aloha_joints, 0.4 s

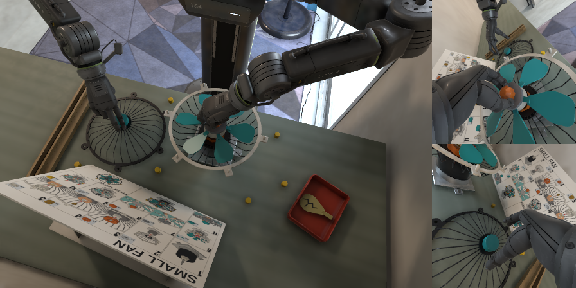R joints 112 64 -122 122 74 -41 30, 480 -193 101, 0 0 -100, 81 58 0, 81, tips 13 -11 103, 20 88 105, 6 90 105, -8 34 55, -18 33 50. L joints 112 47 -111 113 111 -46 -17, 463 84 161, 0 3 -100, -27 96 2, 22, tips 13 -23 104, 20 -57 105, 6 -58 106, -8 -34 49, -18 -33 45. Torso joints 646. Base. Camera 793 145 732, -42 -7 -90, -25 97 4
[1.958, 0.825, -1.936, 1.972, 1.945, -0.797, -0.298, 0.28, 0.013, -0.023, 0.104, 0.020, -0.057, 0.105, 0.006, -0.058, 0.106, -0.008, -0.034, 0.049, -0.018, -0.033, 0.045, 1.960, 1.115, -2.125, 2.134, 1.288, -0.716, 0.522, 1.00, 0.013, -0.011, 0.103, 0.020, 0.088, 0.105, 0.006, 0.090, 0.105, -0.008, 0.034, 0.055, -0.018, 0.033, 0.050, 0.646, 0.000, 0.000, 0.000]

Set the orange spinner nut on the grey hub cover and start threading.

[1.804, 0.754, -1.773, 1.752, 2.258, -1.097, -1.002, 0.27, 0.013, -0.022, 0.104, 0.020, -0.058, 0.105, 0.006, -0.059, 0.106, -0.008, -0.034, 0.050, -0.017, -0.033, 0.045, 1.962, 1.116, -2.124, 2.137, 1.289, -0.719, 0.523, 1.00, 0.013, -0.010, 0.103, 0.020, 0.089, 0.104, 0.006, 0.090, 0.105, -0.008, 0.034, 0.055, -0.018, 0.033, 0.050, 0.646, 0.000, 0.000, 0.000]
